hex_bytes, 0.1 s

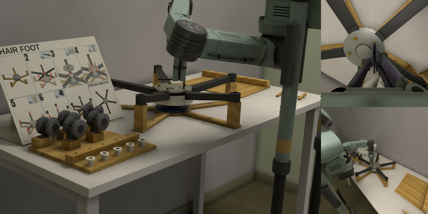R 75 375 1791, -1 100 3, 10 3 -99, 4. Base. Camera 513, 1 26 96, 100 -3 0

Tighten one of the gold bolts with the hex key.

8047F48008018068ABFFF800800800
